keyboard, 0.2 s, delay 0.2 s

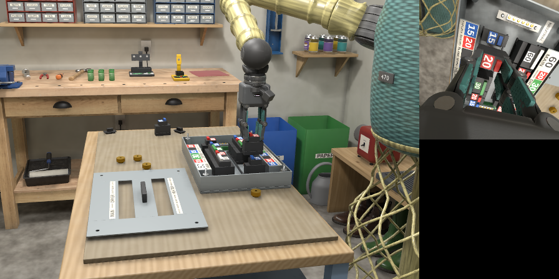R 133 386 1271, 0 100 0, -98 0 -20, 33. Base. Camera 528, 1 31 95, 100 -2 0

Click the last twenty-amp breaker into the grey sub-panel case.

> f12 x10
